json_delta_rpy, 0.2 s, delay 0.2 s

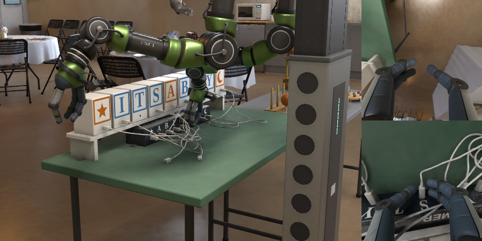R 444 -179 837, 13 15 -98, -8 99 14, 22, tips 0 -20 145, 12 19 146, -12 20 146. L 380 590 1022, 26 0 -97, 0 100 -1, 21, tips 0 19 146, 12 -19 146, -12 -19 146. Base. Camera -579 1534 1328, 52 -82 -24, -85 -53 -1

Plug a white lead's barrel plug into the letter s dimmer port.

{"right": {"position": {"x": -29.3, "y": 0.5, "z": 18.4}, "rotation": {"roll": 0.0, "pitch": 0.0, "yaw": 1.0}, "middle": {"middle_x": 0.0, "middle_y": -1.2, "middle_z": 0.9}}}
